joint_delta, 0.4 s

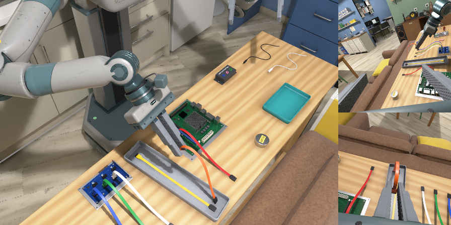R joints 63 63 -58 111 -125 68 39, 714 -383 167, 67 8 -74, 12 -99 0, 13. L joints 46 23 -19 124 -117 76 -11, 630 40 327, 52 -80 -31, -85 -46 -23, 128. Torso joints 688. Camera 977 -720 832, -43 47 -77, 73 68 2

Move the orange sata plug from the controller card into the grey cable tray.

R508497469492629648474487 L500500500499500500500500
